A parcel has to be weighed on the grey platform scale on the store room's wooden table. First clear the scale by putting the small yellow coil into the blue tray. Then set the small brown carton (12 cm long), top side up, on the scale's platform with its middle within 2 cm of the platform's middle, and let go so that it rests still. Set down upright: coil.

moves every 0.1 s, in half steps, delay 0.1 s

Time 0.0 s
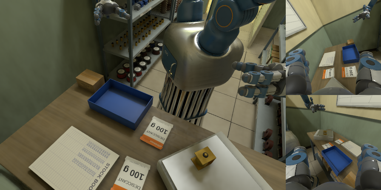C547 R469582445537517409408495462115t500428616i515570617m485570617e498518521 L564566329406514532534532588115t500572616i515429617m485429617e609499361

hold
L499502498500498500500
L496510493503494501500
L491522485507486500500e497510488
L485538472511476498500e490516480
L483556464514466496500e488520472
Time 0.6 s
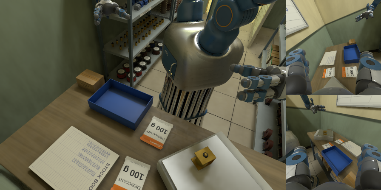C547 R469582445537517409408495462115t500428616i515570617m485570617e498519521 L563569327405513527529530591115t500572616i515429617m485429617e609500360

L484574458518460491500e483526468
L489590458521456485500e475528466
L496602463523454479500e467530464
L507608470524454474500e460528465
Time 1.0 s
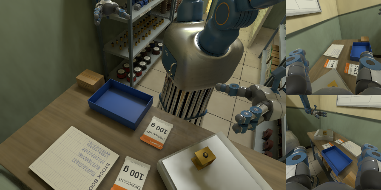C547 R469582445537517409408495462115t500428616i515570617m485570617e498519521 L560585318402518500503516599115t500572616i515429617m485429617e605506353

L517610478524456469500e455526471
L527602486522462466500e453522477
L532586495517468466500e455516483
L532568499513474471500e461512489
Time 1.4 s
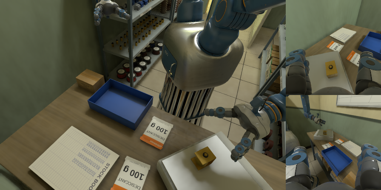C547 R469582445537517409408495462115t500428616i515570617m485570617e498519521 L563608313412541475473501596115t500572616i515429617m485429617e595513346

L526548501510480478500e471508494
L517526501506488487500e480502498
hold
L503502501
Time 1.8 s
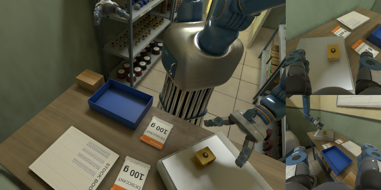C547 R469582445537517409408495462115t500428616i515570617m485570617e498519521 L568620313425557466459500591115t500572616i515429617m485429617e589515344

L500500500499500498500
hold
L500500500t500499500i500502500m500502500
L492514495t500492500i500508500m500508500
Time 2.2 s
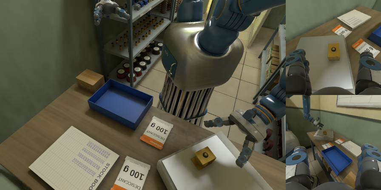C547 R469582445537517409408495462115t500428616i515570617m485570617e498519521 L568620313426557466459500591115t500572616i515429617m485429617e588515344

L482530490t500488500i500512500m500512500
L473544486t500489500i500511500m500511500
L466554483t500490499i500510499m500510499
L467554485502498499500t500489499i500511499m500511499
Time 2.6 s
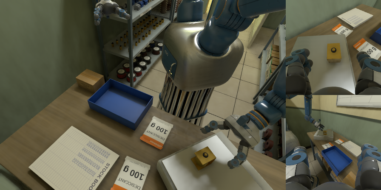C547 R469582445537517409408495462115t500428616i515570617m485570617e498519521 L565626311425557466459500591099t500562616i515440618m485440618e586521341

L471546487t500489500i500511500m500511500
L477536488500500500500t500495500i500502500m500502500
L483526491t500494500i500505500m500505500
L491512496t500499500i500502500m500502500
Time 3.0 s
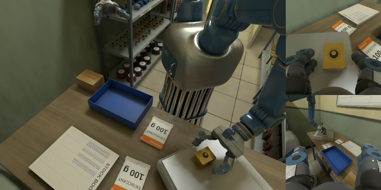C547 R469582445537517409408495462115t500428616i515570617m485570617e498519521 L558637308426558466458500591078t500551616i515450617m485450617e582530336

Lt500495500i500505500m500505500
Lt500495500
L503500501t500487498i500510499m500510499
Lt500497500i500504500m500504500
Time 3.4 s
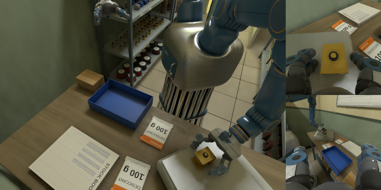C547 R469582445537517409408495462115t500428616i515570617m485570617e498519521 L557638307426558466458500591071t500547616i515453617m485453617e581532336

Lt500494500i500508500m500508500
Lt500492500i500510500m500510500
Lt500488500i500512500m500512500
Lt500488500i500512500m500512500
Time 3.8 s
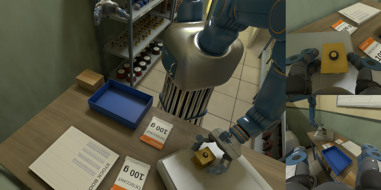C547 R469582445537517409408495462115t500428616i515570617m485570617e498519521 L557638307426558466458500591056t500540616i515461617m485461617e581532336

Lt500488500i500512500m500512500
Lt500498499i500501499m500501499
Lt500492496i500505497m500505497
Lt500485492i500511494m500511494
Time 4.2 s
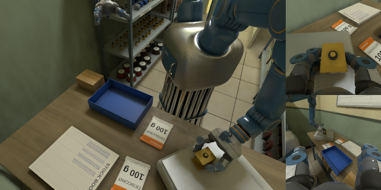C547 R469582445537517409408495462115t500428616i515570617m485570617e498519521 L557638307426558466458500591041t500532617i515469618m485469618e581532336

Lt500483491i500513494m500513494
L500496500t500483492i500515495m500515495
L500484500
L498470504
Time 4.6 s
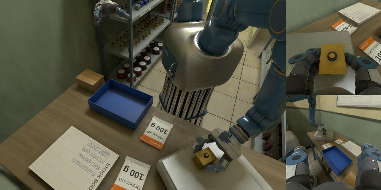C547 R469582445537517409408495462115t500428616i515570617m485570617e498519521 L557638307426558466458500591038t500530615i515469617m484469617e581532336

L484462516
L470458532500502500500
L450466549500506500500
L437480562500510500500
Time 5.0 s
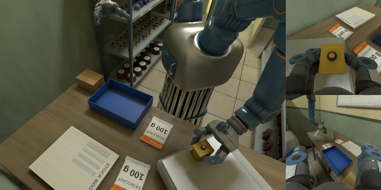C547 R469582445537517409408495462115t500428616i515570617m485570617e498519521 L552630312426558467459500591038t500530615i515469617m484470617e580524339

L431490567500516500500
L429494568500520500500
L428498571501522502500
L428498571501522502500
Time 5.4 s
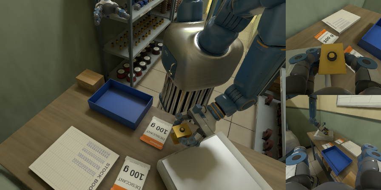C547 R469582445537517409408495462115t500428616i515570617m485570617e498519521 L536629327422558477471500596038t500530615i515469617m484470617e574520343

L429500568500522500500
L429500568500522500500
L428500571500522500500
L428500571500522500500
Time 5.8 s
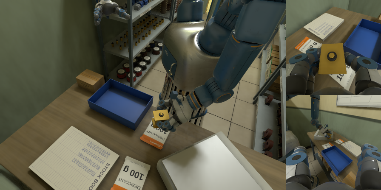C547 R469582445537517409408495462115t500428616i515570617m485570617e498519521 L520629343419558490488500599038t500530615i515469617m484470617e565520345

L430498570500522500500
L430498570500522500500
L429500568500522500500
L427500569501524502500e459508520
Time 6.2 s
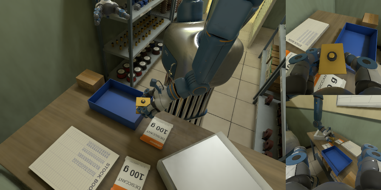C547 R469582445537517409408495462115t500428616i515570617m485570617e498519521 L504630359419558504505500600038t500530615i515469617m484470617e554521350

L430502570500522500500t500484493i501516494m501515494e458510523
L431504567500520500500e454512525
L433512566500516500500e449520528
L437522562500512500500e448528527
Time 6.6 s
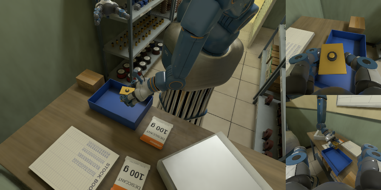C547 R469582445537517409408495462115t500428616i515570617m485570617e498518521 L487631374420558518521500598038t500530615i515469617m484470617e544523355

L459532544e458538516
L480536521498502501500
L494524506
L501506502
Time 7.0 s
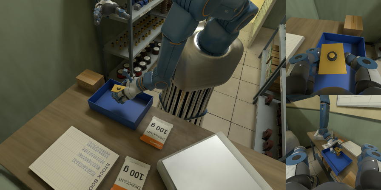C547 R469582445537517409408495462115t500428616i515570617m485570617e498519521 L479639382421558521525500597038t500530615i515469617m484470617e534531359

hold
hold
hold
hold
hold
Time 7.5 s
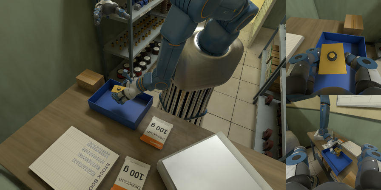C547 R469582445537517409408495462115t500428616i515570617m485570617e498519521 L479639382421558521525500597038t500530615i515469617m484470617e533532359

L502496499
hold
hold
L503516501
L503538501
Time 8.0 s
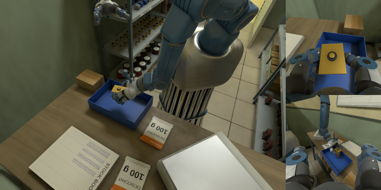C547 R469582445537517409408495462115t500428616i515570617m485570617e498519521 L479639382421558521525500597038t500530615i515469617m484470617e534532359

L503550501502502499500
L501552502
L501546502
L503538501
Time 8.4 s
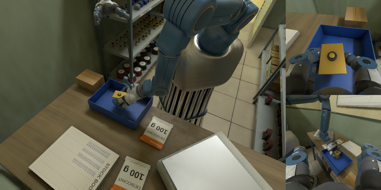C547 R469582445537517409408495462115t500428616i515570617m485570617e498519521 L479649382421558522526499596038t500530615i515469617m484470617e530542358

L503528501
L503520501
L503510501
hold
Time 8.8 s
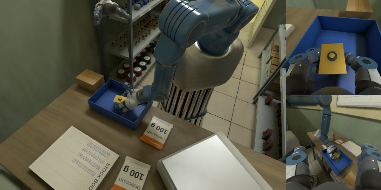C547 R469582445537517409408495462115t500428616i515570617m485570617e498519521 L479657382421558522526499596038t500530615i515469617m484470617e528549358

hold
hold
Lt500492497i501508497m501508497
L500498500t500499500i500501500m500501500
Lt500501500i500499500m500499500
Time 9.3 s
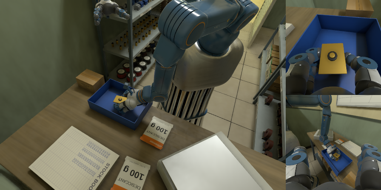C547 R469582445537517409408495462115t500428616i515570617m485570617e498519521 L479657382421558522526500597038t500530615i515470617m485470617e528549358

Lt500501500i500498500m500498500
L500498500t500501500i500498500m500498500
L502496499t500502500i500497500m500497500
L504482500t500509500i500491500m500492500e513486490
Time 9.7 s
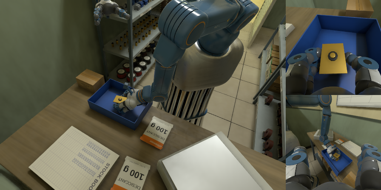C547 R469582445537517409408495462115t500428616i515570617m485570617e498519521 L479657382421558522526499596043t500533615i515468617m485467617e528549358

L508464498t500517500i500486500m500487500e515468493
L510444501t500520500i500482500m500483500e516446500
L506430506t500520500i500481500m500480500e519432505
L487426522498504497500t500519500i500480500m500480500e512424523
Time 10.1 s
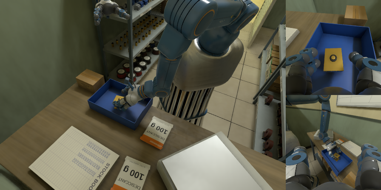C547 R469582445537517409408495462115t500428616i515570617m485570617e498519521 L481647382421558521526500597072t500549616i515454618m485455618e531542357

L466430541498508492500t500519500i500481500m500480500
L446452558497514488500i500486500
L431476567495516484500t500508500
L425492569492516484500i500495499m500495499
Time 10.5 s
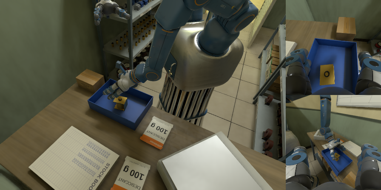C547 R469582445537517409408495462115t500428616i515570617m485570617e498519521 L472635392428564526534500594113t500569616i515433618m485433618e531527364

L423496570492518484500t500502499
L425496569492518484500
L432496565492516486500
L443498553494510490500t500501500
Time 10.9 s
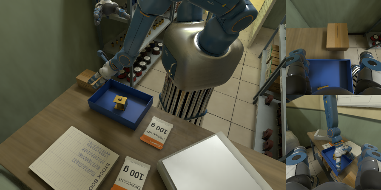C547 R469582445537517409408495462115t500428616i515570617m485570617e498519521 L455634408440574531546500589115t500571616i515430617m485430617e524526376

L458498539
L477498521
hold
L502498499
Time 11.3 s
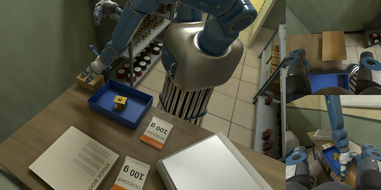C547 R469582445537517409408495462115t500428616i515570617m485570617e498519521 L447634415444576531548500588115t500572615i515430617m485430617e519529382

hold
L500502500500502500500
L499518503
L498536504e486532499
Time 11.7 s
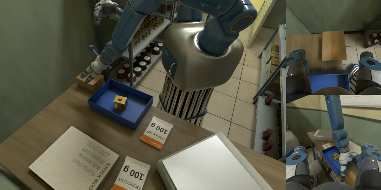C547 R469582445537517409408495462115t500428616i515570617m485570617e498519521 L447634415444576532549500587115t500572616i515430617m485430617e519529381

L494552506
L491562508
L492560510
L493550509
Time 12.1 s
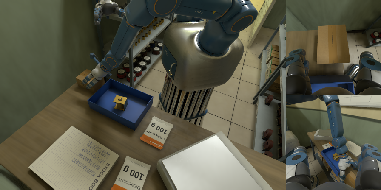C547 R469582445537517409408495462115t500428616i515570617m485570617e498519521 L445647417444576532549500587115t500572616i515430617m485430617e515539383

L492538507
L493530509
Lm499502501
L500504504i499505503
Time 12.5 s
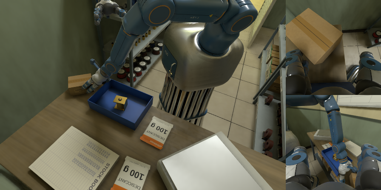C547 R469582445537517409408495462115t500428616i515570617m485570617e498519521 L444655418444576531549500587115t500572616i515426615m485429617e512547385

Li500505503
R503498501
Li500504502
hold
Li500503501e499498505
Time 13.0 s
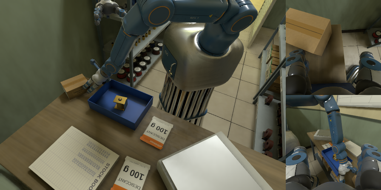C547 R469582445537517409408495462115t500428616i515570617m485570617e498518521 L444655418444576532549500587115t500572616i515429618m485430617e512547385

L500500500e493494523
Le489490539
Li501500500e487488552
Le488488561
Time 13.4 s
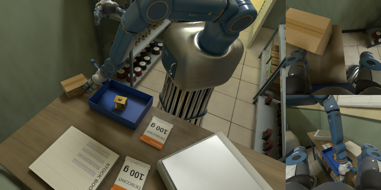C547 R469582445537517409408495462115t500428616i515570617m485570617e498518521 L444655418444576532549500587115t500572616i515432618m485430617e511546390

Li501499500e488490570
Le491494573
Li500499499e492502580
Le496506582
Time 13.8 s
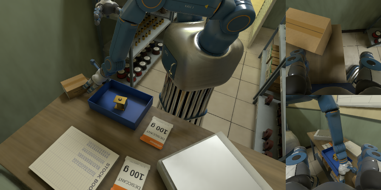C547 R469582445537517409408495462115t500428616i515570617m485570617e498518521 L444655418444576532549500587115t500572616i515430618m485430617e508544405

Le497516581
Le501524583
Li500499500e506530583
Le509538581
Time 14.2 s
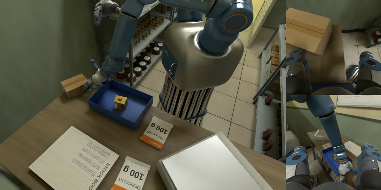C547 R469582445537517409408495462115t500428616i515570617m485570617e498518521 L444655418444576532549500587115t500572616i515430617m484430617e508547423

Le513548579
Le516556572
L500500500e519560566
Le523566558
